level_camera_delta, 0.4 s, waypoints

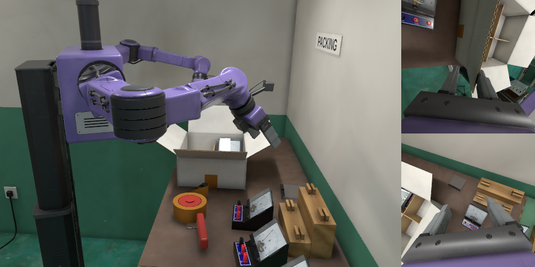R 188 321 905, 54 78 30, 48 0 -88, 82. L -8 375 1465, -4 86 -51, -8 -51 -85, 40. Base. Camera 601, 0 32 95, 100 -1 0

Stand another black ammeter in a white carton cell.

R500500500 L535454539523501497545 B500500500
